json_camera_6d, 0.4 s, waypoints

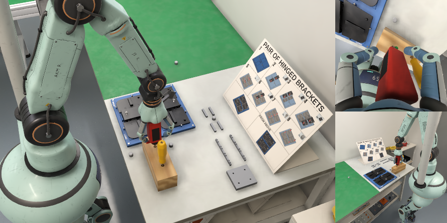R -48 69 1261, 0 67 74, 32 70 -64, 66, tips 0 -41 146, 35 21 146, -35 20 146. Base. Camera 1927, -1 -67 -74
{"arm": {"position": [-0.048, 0.069, 1.261], "rotation": [0.946, -0.241, 0.217, 0.324, 0.698, -0.638], "gripper": 0.066, "thumb": [0.000, -0.041, 0.146], "index": [0.035, 0.021, 0.146], "middle": [-0.035, 0.020, 0.146]}, "base": [0.000, 0.000, 0.000]}

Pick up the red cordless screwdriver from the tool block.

{"arm": {"position": [-0.048, 0.073, 1.265], "rotation": [0.943, -0.249, 0.223, 0.334, 0.700, -0.631], "gripper": 0.066, "thumb": [0.000, -0.040, 0.146], "index": [0.036, 0.021, 0.146], "middle": [-0.036, 0.021, 0.147]}, "base": [0.000, 0.000, 0.000]}
